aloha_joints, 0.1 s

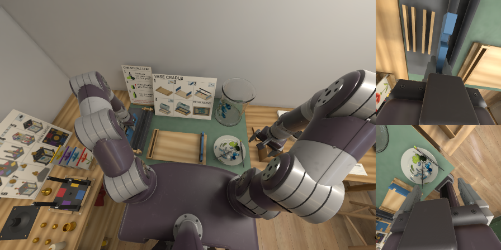R joints 30 0 41 117 0 21 10, 290 -319 252, 0 0 -100, -64 -77 0, 94. L joints 33 49 28 84 -1 19 -33, 402 409 100, 0 1 -100, -1 -100 -1, 16. Torso joints 836. Base. Head 6 60. Camera 9 7 895, 49 5 -87, 10 -100 0
[0.570, 0.851, 0.485, 1.464, -0.015, 0.338, -0.569, 0.17, 0.521, -0.002, 0.723, 2.043, 0.002, 0.375, 0.173, 1.00, 0.836, 0.000, 0.000, 0.000, 0.099, 1.050]

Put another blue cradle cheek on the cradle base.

[0.494, 0.757, 0.565, 1.600, -0.005, 0.224, -0.504, 0.00, 0.522, -0.002, 0.723, 2.044, 0.005, 0.374, 0.169, 1.00, 0.836, 0.000, 0.000, 0.000, 0.099, 1.048]
